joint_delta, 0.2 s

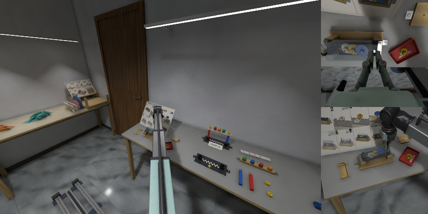R joints 55 97 187 187 0 -97 -147, 530 -675 109, 0 0 -100, -100 -4 0, 5. Torso joints 506. Camera 5 92 771, 49 -77 -40, -84 -54 0

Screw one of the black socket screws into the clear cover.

R500500500500501501833495
